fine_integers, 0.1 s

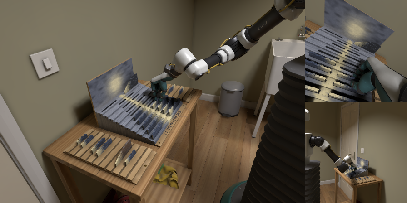R 393 -512 918, 17 6 -98, 38 -92 1, 5, tips 14 31 125, 16 56 127, 6 44 65, -10 42 58, -22 41 52. Base. Camera 800 117 1354, -44 -73 -52, -84 54 -6
39315,-51227,91756,-30414,-6062,-2794,452,1444,3063,12470,1581,5623,12676,613,4405,6505,-977,4194,5779,-2196,4120,5234,0,0,0

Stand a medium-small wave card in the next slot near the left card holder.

39288,-51256,91747,-30417,-6058,-2791,648,1544,3263,12470,1581,6223,12576,613,4205,7005,-981,4128,6106,-2095,3920,5634,4,-4,-3
